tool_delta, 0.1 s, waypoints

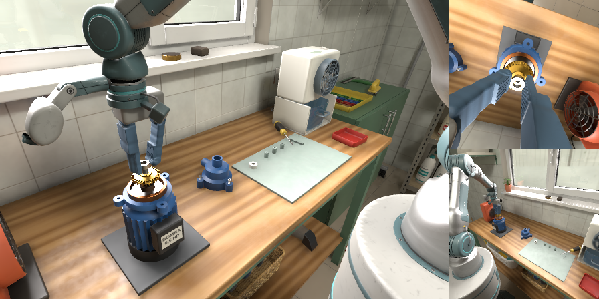R -163 302 449, -1 100 0, -73 0 -68, 22. Base. Camera 539, 2 50 86, 100 -3 0

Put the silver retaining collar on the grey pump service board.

R500500493500500500478 B500500500
